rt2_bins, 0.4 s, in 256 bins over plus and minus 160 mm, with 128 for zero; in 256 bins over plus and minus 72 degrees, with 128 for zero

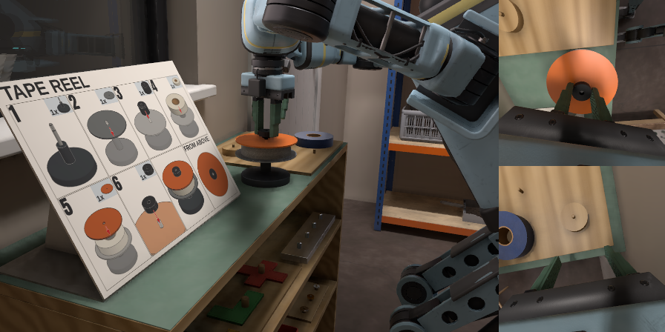R 595 -207 68, -1 35 -94, 100 0 -1, 81. L 449 209 115, 0 0 -100, -94 33 0, 32. Base. Camera 100 1162 339, 36 -89 -29, -93 -38 1

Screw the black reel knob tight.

0 128 128 128 128 128 128 66 129 128 128 128 128 44 201 128 128 128
